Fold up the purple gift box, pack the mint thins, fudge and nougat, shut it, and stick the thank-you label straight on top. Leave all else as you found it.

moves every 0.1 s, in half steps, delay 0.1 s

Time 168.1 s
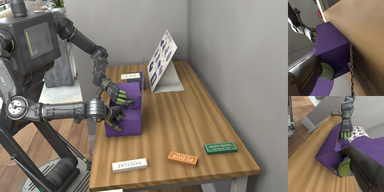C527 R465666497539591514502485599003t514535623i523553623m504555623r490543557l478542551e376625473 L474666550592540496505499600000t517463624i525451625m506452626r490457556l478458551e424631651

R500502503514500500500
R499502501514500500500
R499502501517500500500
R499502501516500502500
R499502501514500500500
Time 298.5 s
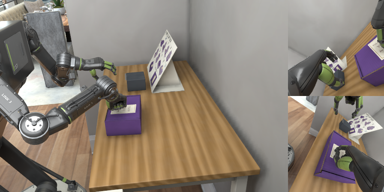C527 R461656507500600503517497599000t532578594i533605622m506540564r490538559l478537555e405621432 L447632558544582537413548497070t515496625i524411625m506411625r490460566l478461560e376644598

R568508498i497499502
R567508497i495499502
R561508497i494497502
R547506497i493496502
R533504496i492496502
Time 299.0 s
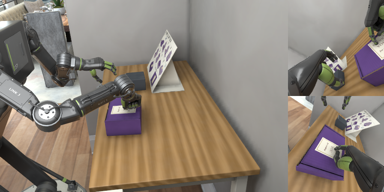C527 R478655507499600503516497599000t532578594i536610621m506540564r490538559l478537555e414616443 L447632558544582537413548496070t515496625i524411625m506411625r490460566l478461560e376644598

R518482496i492496502
R506456494i493496502
R479442473
R451446444i500503499 L494496500501500499500
R435454427i502503498
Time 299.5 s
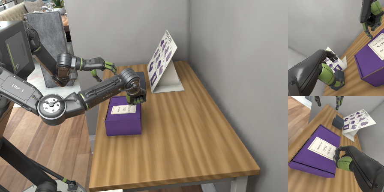C527 R481648505500600500517500599000t532578594i527606623m506540564r490538559l478537555e416612442 L448632558543582537412548496070t515496625i524411625m506411625r490460566l478461560e376644598

R435456427i502503498
R438458427
R438458430i500501500 L501500501
R439458431e455480427
R440458432
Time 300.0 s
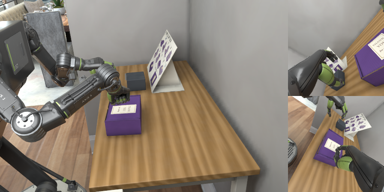C527 R464637485501600500517500599000t532578594i529610621m506540564r490538559l478537555e405612421 L447632558544581538413549497070t515496625i524411625m506411625r490460566l478461560e376644598

R447464440
R458472454
R475482474
hold
hold
